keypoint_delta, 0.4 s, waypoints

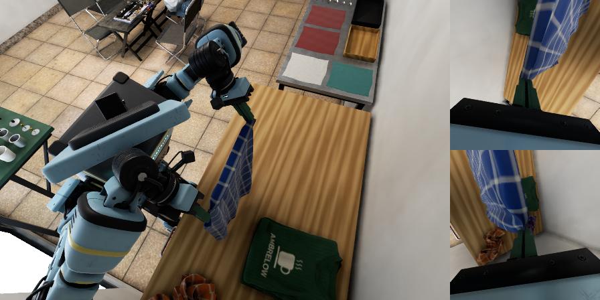R -79 543 136, 52 83 -22, 77 -56 -31, 2. L 43 542 433, 51 83 -22, -77 56 31, 2. Base. Camera 1852, -5 86 51, 100 5 0

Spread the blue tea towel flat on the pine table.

R499493501505495496498500499 L498493501507494497499499500 B500500500
